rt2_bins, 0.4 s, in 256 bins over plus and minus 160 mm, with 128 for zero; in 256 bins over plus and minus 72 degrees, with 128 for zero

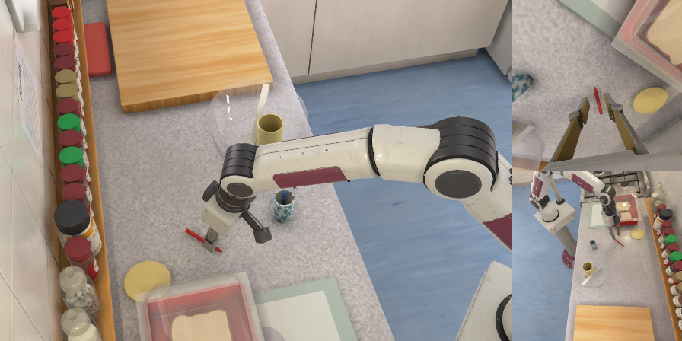R 651 192 57, 24 -1 -97, 6 100 0, 35. Camera 248 727 1117, 31 -54 -78, -85 -52 1

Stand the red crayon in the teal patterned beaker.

0 132 128 107 128 128 128 218
